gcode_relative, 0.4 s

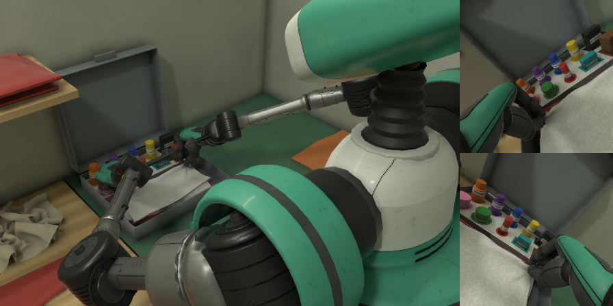R 682 -120 49, 22 7 -97, 97 6 22, 0, tips 20 44 123, 26 56 127, 5 47 123, -10 43 56, -22 42 51. L 679 86 45, 22 -5 -97, -97 1 -22, 0, tips 17 -37 123, 24 -49 125, 5 -45 123, -10 -43 56, -22 -42 51. Base. Camera -194 457 789, 63 -53 -56, -64 -77 0

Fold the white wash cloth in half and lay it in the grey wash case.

T1 G91 G1 X-10.2 Y0.1 Z-1.0 A-0.2 B2.5 C-2.0 S0.0
T2 G91 G1 X5.4 Y-0.7 Z0.0 A0.0 B-2.2 C-1.9 S0.0
